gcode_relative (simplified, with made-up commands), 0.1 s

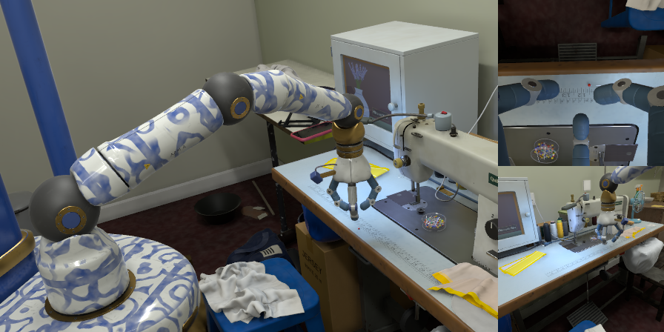R 420 510 57, 0 -1 -100, -19 98 -1, 36, tips 0 -33 136, 20 12 133, -20 11 133. Camera 694 -623 696, -39 84 -39, 92 36 -15

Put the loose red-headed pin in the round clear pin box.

G91 G1 X1.5 Y5.4 Z-11.4 A0.0 B0.0 C0.0 S26.5
M100 (index) -1.7 -1.3 0.1
M100 (middle) 1.7 -0.5 0.1
